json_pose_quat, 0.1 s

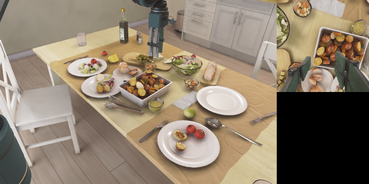R 876 -371 231, -9 -4 -100, -100 4 8, 68. Camera -167 -861 756, 70 41 -58, 51 -86 0
{"arm": {"position": [0.876, -0.371, 0.231], "rotation": [0.044, 0.692, -0.720, -0.016], "gripper": 0.068}}

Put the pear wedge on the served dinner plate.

{"arm": {"position": [0.926, -0.364, 0.220], "rotation": [0.040, 0.744, -0.667, -0.005]}}
